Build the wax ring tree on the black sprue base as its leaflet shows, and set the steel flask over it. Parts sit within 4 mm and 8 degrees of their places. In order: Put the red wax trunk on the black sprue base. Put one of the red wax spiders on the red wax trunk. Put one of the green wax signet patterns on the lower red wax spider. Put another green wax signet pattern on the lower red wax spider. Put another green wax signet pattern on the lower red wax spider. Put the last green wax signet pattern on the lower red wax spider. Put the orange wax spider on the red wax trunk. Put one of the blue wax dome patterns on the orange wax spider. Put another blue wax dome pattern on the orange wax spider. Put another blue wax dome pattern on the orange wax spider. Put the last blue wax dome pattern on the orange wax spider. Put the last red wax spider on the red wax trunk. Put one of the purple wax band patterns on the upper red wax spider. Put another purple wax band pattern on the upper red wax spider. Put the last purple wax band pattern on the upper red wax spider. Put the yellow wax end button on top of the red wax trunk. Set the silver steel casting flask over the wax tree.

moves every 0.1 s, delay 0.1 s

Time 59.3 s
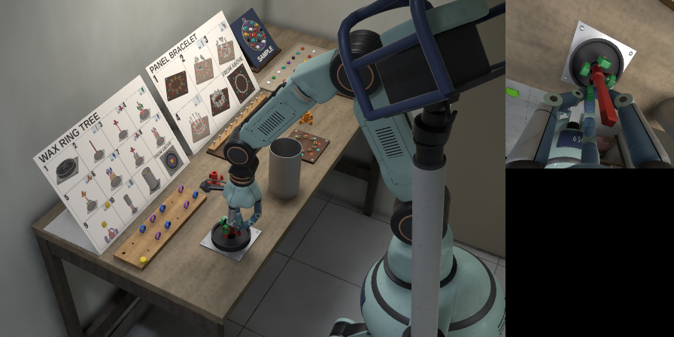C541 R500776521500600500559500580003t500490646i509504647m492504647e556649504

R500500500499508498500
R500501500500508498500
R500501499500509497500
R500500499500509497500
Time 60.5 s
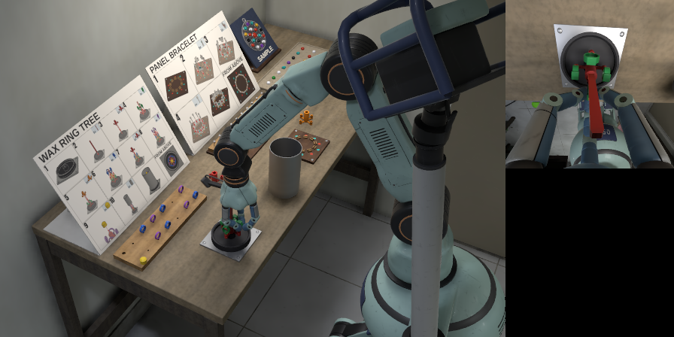C541 R501777521509600499583493555003t500490646i509504647m492504647e552652505

R500504501i498500499
R501501502
hold
Rm502500499
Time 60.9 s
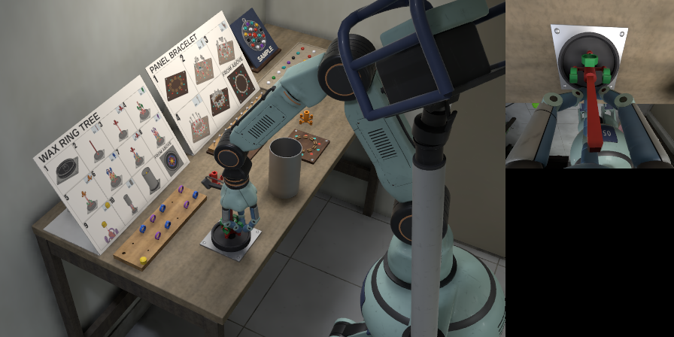C541 R501779521509600499584493554003t500490646i508504647m492504647e551652505

hold
hold
hold
hold
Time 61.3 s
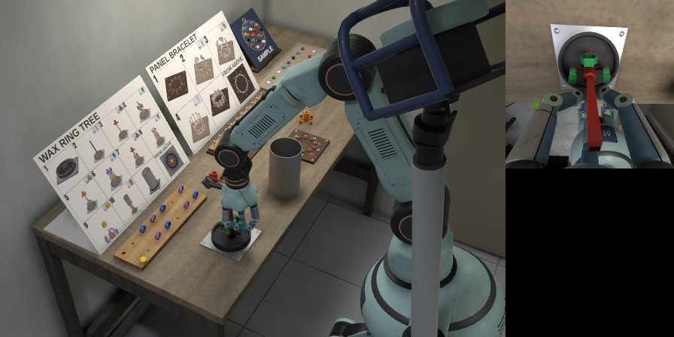C541 R501779521509600499584493554003t500490646i508505647m492505647e551652505

hold
hold
R500502499
R499503498
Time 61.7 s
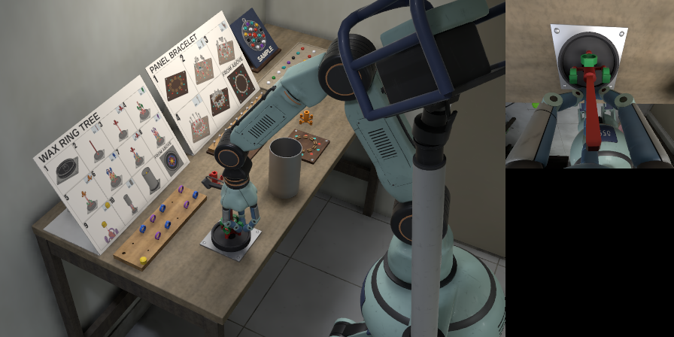C541 R501779521509600499584493554003t500490646i508505647m492505647e551652505

R500502499t500499500i500500499m500500499
Rt500496501i503502500m496502500
R501500500t500494500i505503500m495503500
R501500499m495503500
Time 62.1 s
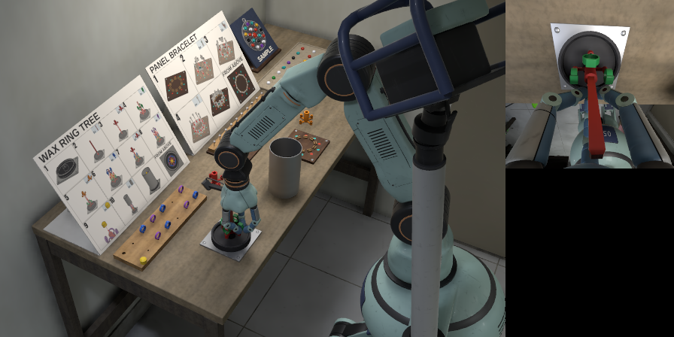C541 R501780521509600499584493554007t500488647i510505646m490506646e550652505

R501500499500499501500
R502500499500496502500
R504500498501492505500
R505500498501488508500
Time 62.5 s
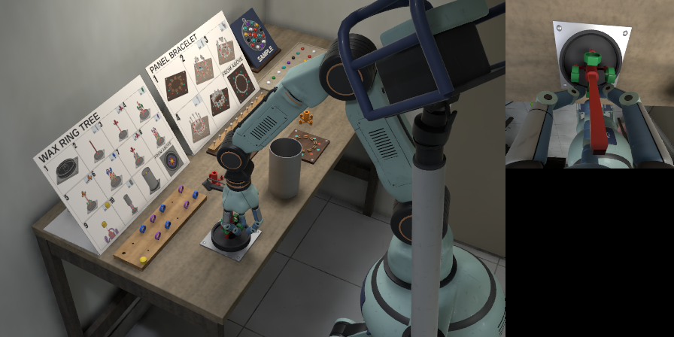C541 R502780521507600499581495558015t500484646i513507647m486508646e551652505

R504499502502484511500
R504499507503482513500t500501500
R505500507503486515500t500501500i499499499m501500500
R507501507503492515500t500504500i496498500m503498500
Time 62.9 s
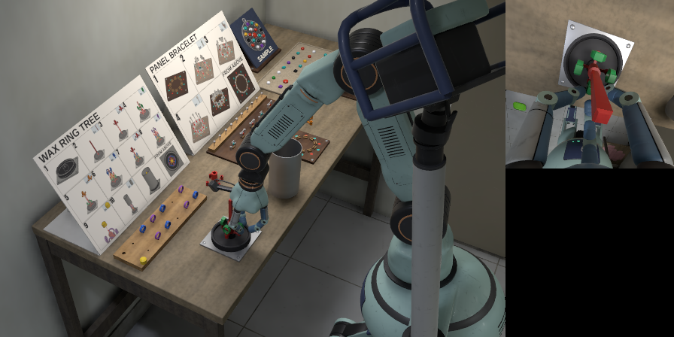C541 R503780522489599502566506575015t500484646i513508647m486508646e558648504

R506500507502497510500
R503500506501500505500t500501500i499500500m501499500
R502500505501503502500t500501500i499500499m501499500
R502500503500507500500i499499500
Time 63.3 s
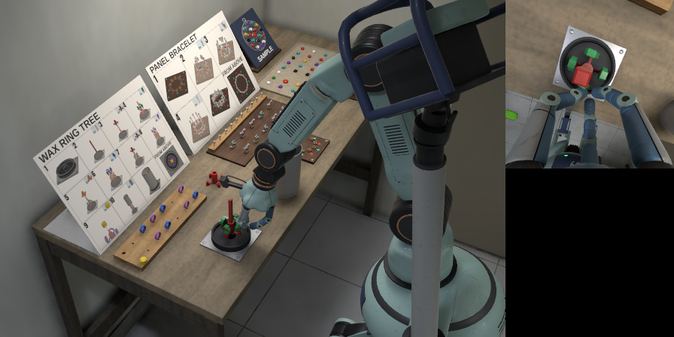C541 R504780525476597504562512578009t500487646i510506646m489506646e563646504

R501500495498513496500i499499500
R499500487497519493500i499499500
R496500486498521492500i500500501m501500500
R494500489498520493500i499500500
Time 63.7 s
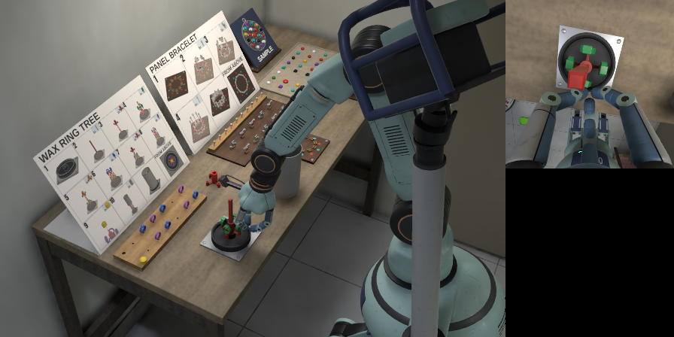C541 R505780522483598506578509562007t500488646i510505646m489506646e562646503

R493499494498514496500
R495500499i501500500
R497500501i501500500
R497500502
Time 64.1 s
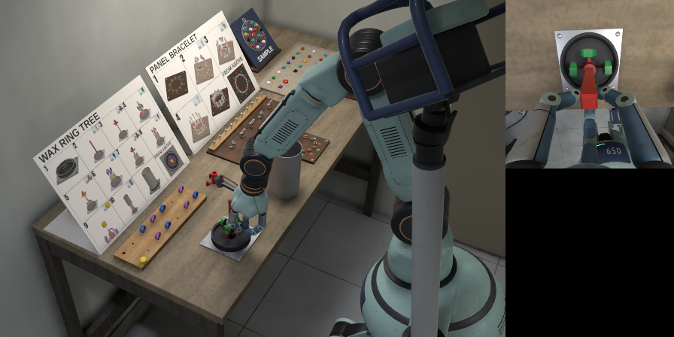C541 R503780520490599507587506549007t500488646i509505646m490506646e559648502

hold
hold
hold
hold
